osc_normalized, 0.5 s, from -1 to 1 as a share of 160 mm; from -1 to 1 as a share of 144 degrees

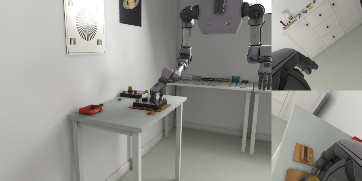R 331 -348 61, -1 -2 -100, 89 -45 0, 25, tips 15 26 125, 22 66 125, 5 66 125, -12 41 60, -27 39 54. L 309 280 215, 0 0 -100, -100 0 0, 96, tips 15 12 123, 26 -105 124, 5 -107 125, -16 -106 122, -40 -102 103. Base. Camera 1770 181 434, -88 -43 -19, -43 90 0

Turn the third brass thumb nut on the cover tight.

[-0.012, 0.003, -0.001, 0.002, 0.004, 0.384, 0.49, 0.000, 0.000, 0.000, 0.000, 0.000, 0.000, 0.000, 0.000, 0.000, 0.002, -0.008, 0.022, 0.002, -0.006, 0.018, 0.000, 0.000, 0.000, 0.000, 0.000, 0.000, -1.00, 0.000, 0.000, 0.000, 0.000, 0.000, 0.000, 0.000, 0.000, 0.000, 0.000, 0.000, 0.000, 0.000, 0.000, 0.000, 0.000, 0.000, 0.000]
